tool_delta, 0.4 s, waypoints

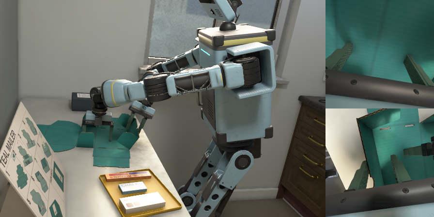R -59 567 1391, -28 87 -41, -92 -36 -14, 45. L -217 621 1360, 0 100 0, 99 0 14, 106. Base. Camera 636, 4 31 95, 99 -13 0

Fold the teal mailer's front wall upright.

R492513518522501508465 L499502514500500500501 B500500500
